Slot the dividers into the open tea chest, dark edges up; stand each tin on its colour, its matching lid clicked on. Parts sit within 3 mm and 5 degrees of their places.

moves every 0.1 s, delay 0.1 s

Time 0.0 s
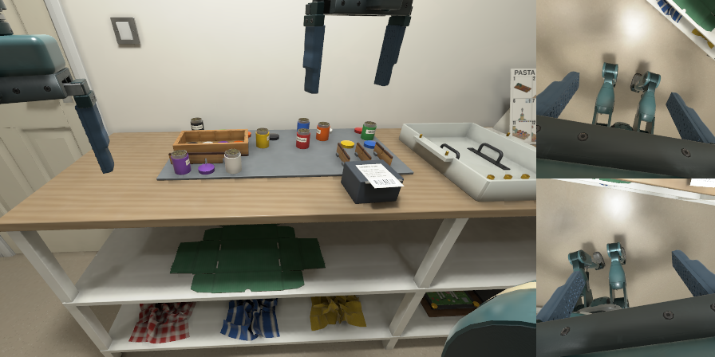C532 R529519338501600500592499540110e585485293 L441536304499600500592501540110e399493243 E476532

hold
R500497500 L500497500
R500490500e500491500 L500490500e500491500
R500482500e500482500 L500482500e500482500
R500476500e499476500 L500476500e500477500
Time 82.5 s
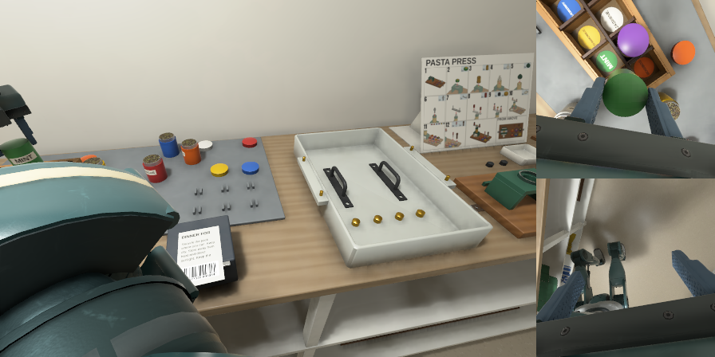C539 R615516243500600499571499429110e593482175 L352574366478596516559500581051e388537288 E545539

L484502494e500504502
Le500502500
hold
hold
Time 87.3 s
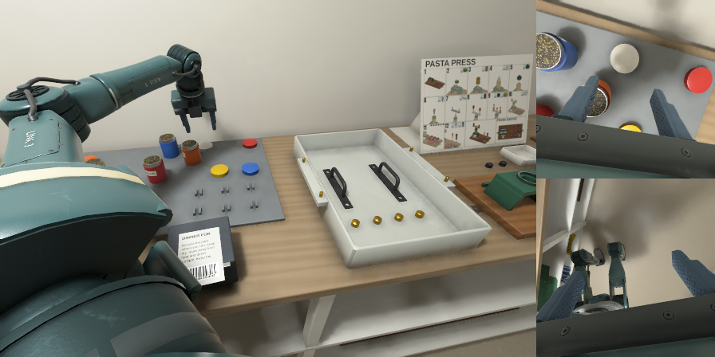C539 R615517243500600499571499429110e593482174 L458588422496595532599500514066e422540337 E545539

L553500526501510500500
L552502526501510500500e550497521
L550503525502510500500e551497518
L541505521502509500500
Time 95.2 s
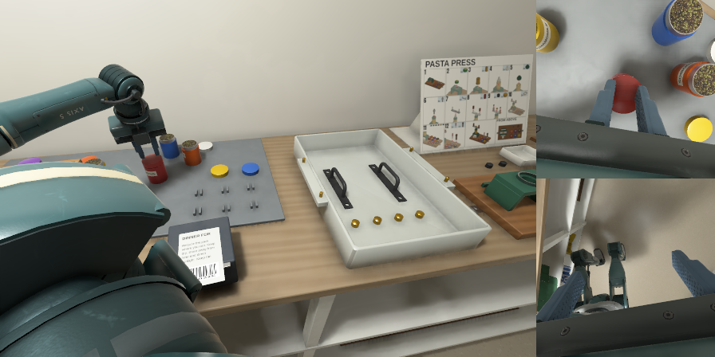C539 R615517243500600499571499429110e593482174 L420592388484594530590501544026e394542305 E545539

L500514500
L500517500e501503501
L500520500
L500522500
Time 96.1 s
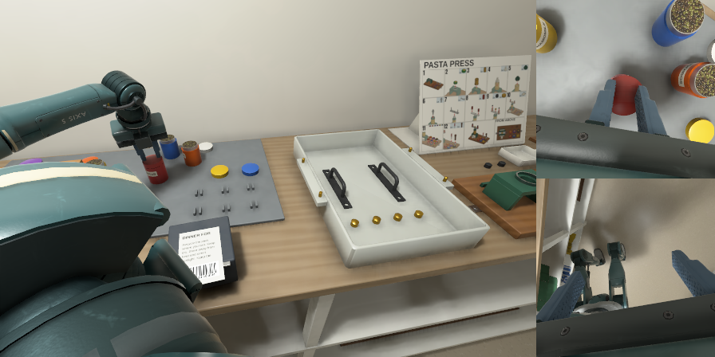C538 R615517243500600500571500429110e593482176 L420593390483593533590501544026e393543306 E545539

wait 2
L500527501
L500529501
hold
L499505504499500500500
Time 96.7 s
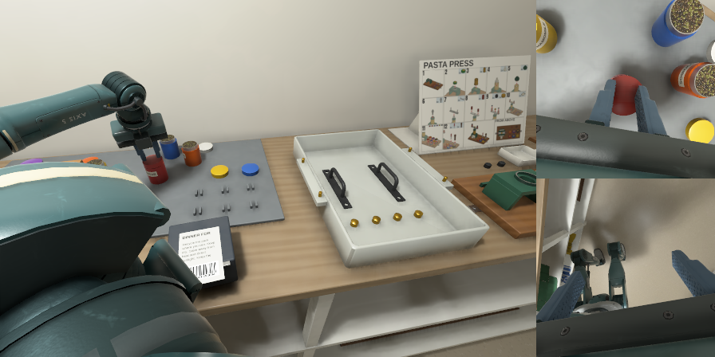C538 R615517244500600500571500429110e593482176 L420593390483593533590501544026e393542307 E545539

hold
hold
R500500499
hold
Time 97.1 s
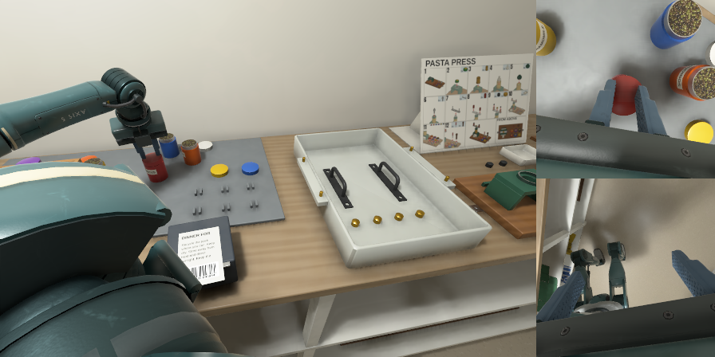C539 R615517243500600499571499429110e593482175 L420593390483593533590501544026e394542306 E545539

hold
L500503499498500499500
L500500499497500497536
L500499499
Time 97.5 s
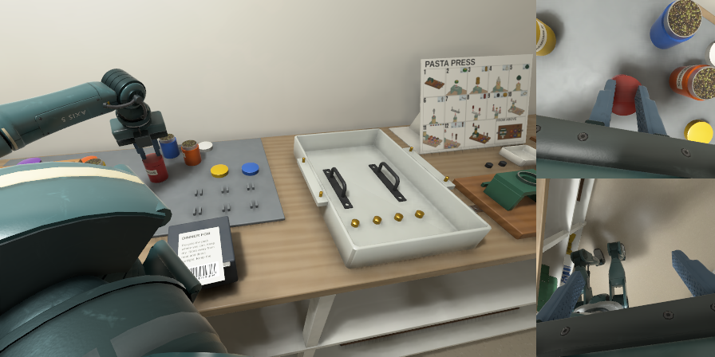C539 R615517243500600499571499429110e593482174 L420593389484593532590501544026e394542305 E545539

hold
hold
hold
hold
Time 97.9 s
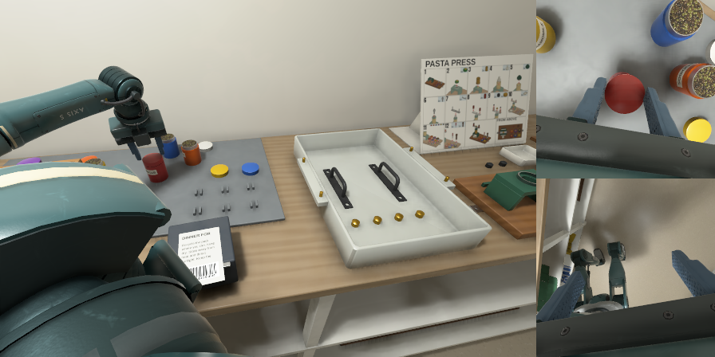C539 R615517243500600499571499429110e593482174 L420593389485594530590500544057e394542305 E545539

hold
L500504500
L500509499
L501512498
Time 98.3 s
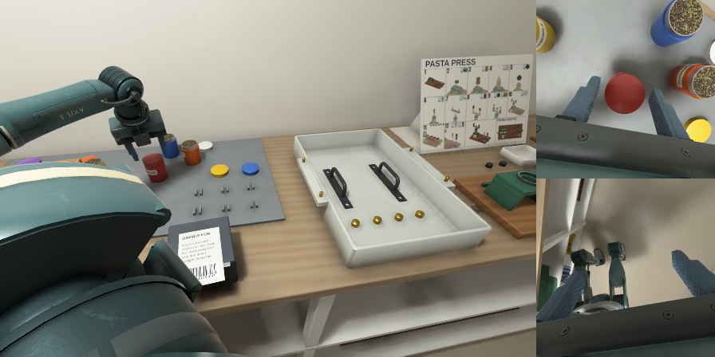C539 R615517243500600499571499429110e593482174 L420594389485594530590500544062e394542305 E545539

L501511497
L501508498
hold
hold
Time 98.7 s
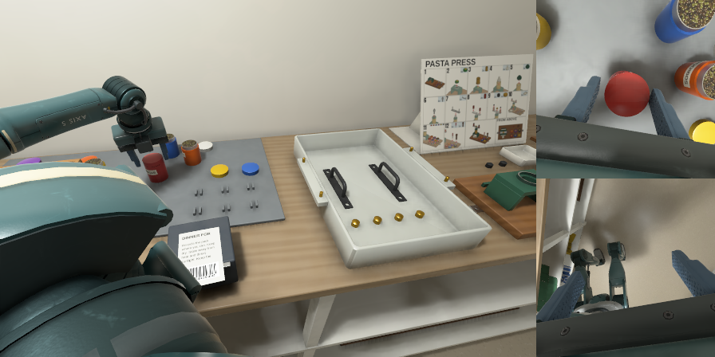C539 R615517243500600499571499429110e593482174 L421597388485594530590500544062e394542305 E545539

L500500500500500500478
hold
hold
hold
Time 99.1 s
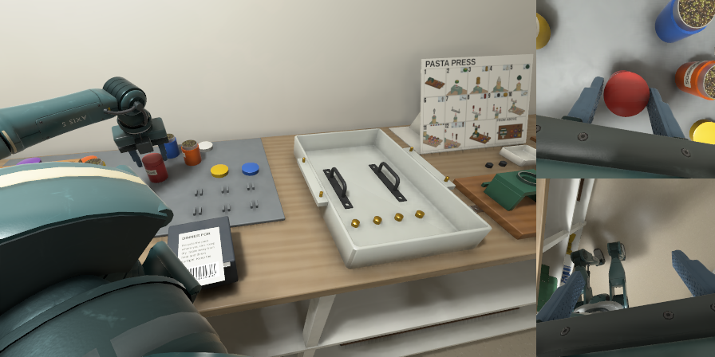C539 R615517243500600499571499429110e593482174 L421597388485594530590500544052e394542305 E545539

hold
hold
L500495500
L500490500
L500487500
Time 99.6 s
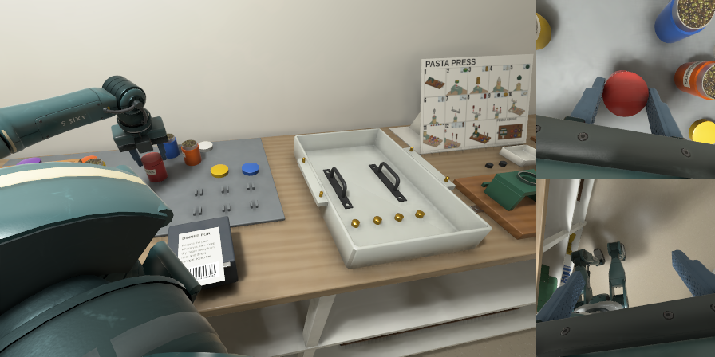C539 R615517243500600499571499429110e593482174 L421595388485594530590500544051e394541305 E545539

L500487500e500503499
L500488500
L500489500
L500493500
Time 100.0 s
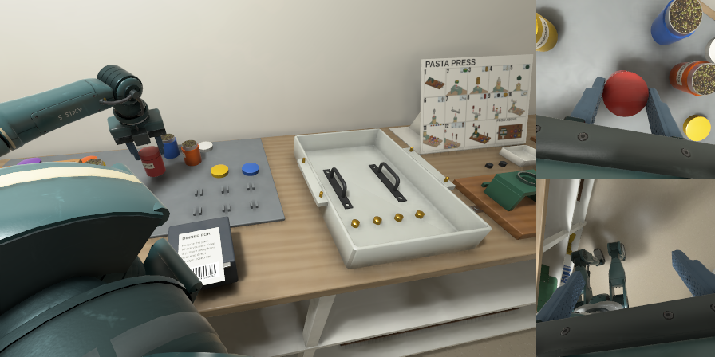C539 R615517243500600499571499429110e593482174 L421590388485594530590500544051e394542305 E545539

hold
hold
hold
L500509500
L500517500
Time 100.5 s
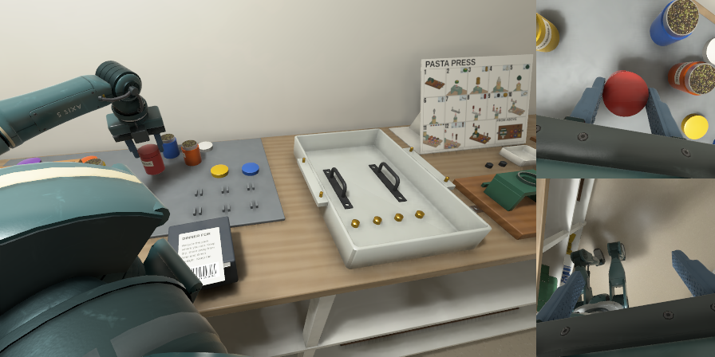C539 R615517243500600499571499429110e593482174 L421591388485594530590500544051e394542305 E545539

L500519500
L500515500500500500510
L500509500500500500507
hold
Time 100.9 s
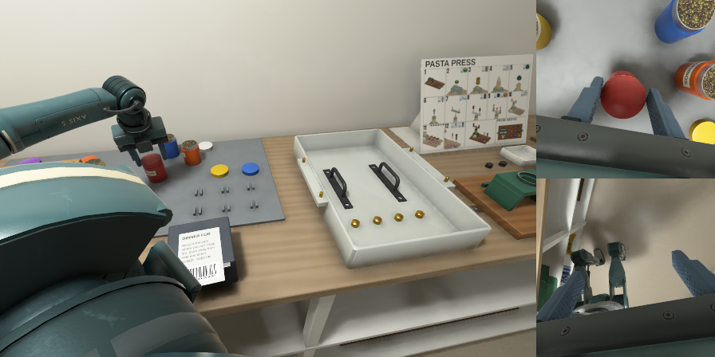C539 R615517243500600499571499429110e593482174 L420597388485594530590500544058e394542305 E545539

hold
hold
L500497500
L500494500500500500482
L500495500
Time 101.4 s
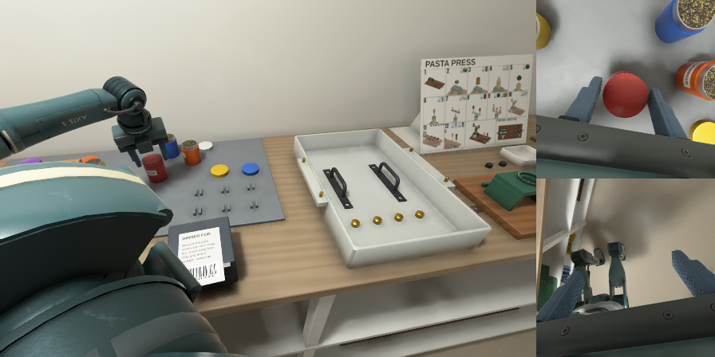C539 R615517243500600499571499429110e593482174 L420596388485594530590500544052e394542305 E545539

hold
L500499500
hold
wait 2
L500492500
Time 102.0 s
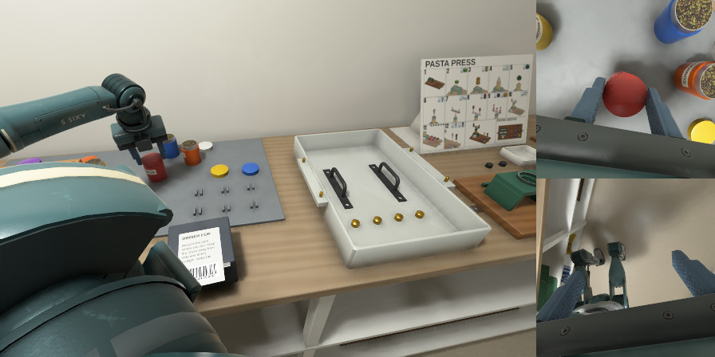C539 R615517243500600499571499429110e593482174 L420596388485594530590500544051e394542305 E545539

L500484500e500502500
L500481499e500503500
L500483500e500502500
L500490500
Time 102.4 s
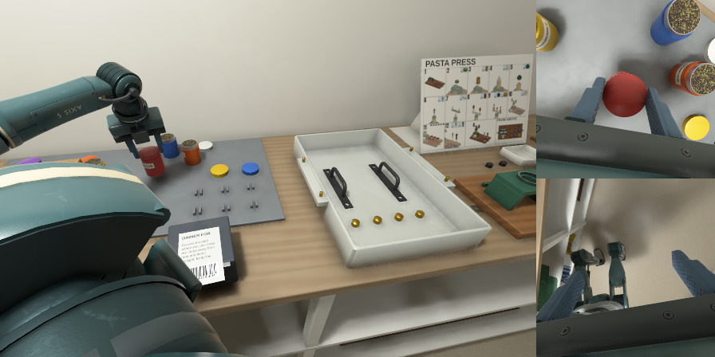C539 R615517243500600499571499429110e593482174 L420589388485594530590500544051e394542305 E545539

hold
hold
hold
L497488499
L491476497500499500500
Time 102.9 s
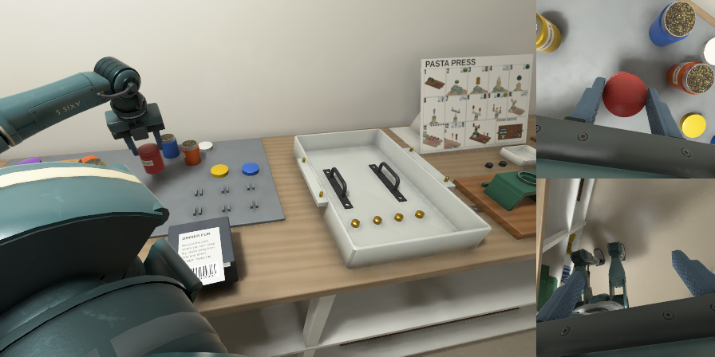C539 R615517243500600499571499429110e593482174 L420588388485594530590500544051e394542305 E545539

L477470492500494500500
L463473487500489500500e494502486
L453480484500486500500e492503480
L449488483500487500500e492502479
